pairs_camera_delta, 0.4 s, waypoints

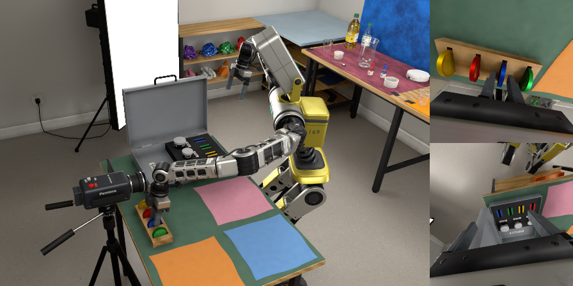R 94 -242 1950, -25 88 41, 47 48 -74, 110. L -221 283 1536, -19 87 46, 45 50 -74, 25. Base. Camera 1130, 3 -84 -54

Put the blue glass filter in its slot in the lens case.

L: position x=+0 y=-3 z=-2 grip=-25 | base forward=+0 left=+0 turn_left=+0.0
